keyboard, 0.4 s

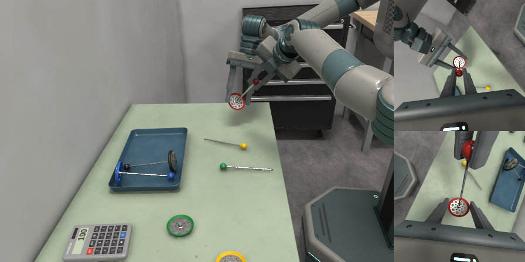R 112 509 1034, -25 93 -29, -94 -30 -17, 66. L 160 409 953, -34 72 60, 66 64 -40, 20. Camera 609, -4 52 85, 100 7 0

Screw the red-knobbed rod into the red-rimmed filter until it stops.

R> a1 f1 i1 q1 l1 x10 L> w1 k17 e37 j31 x20
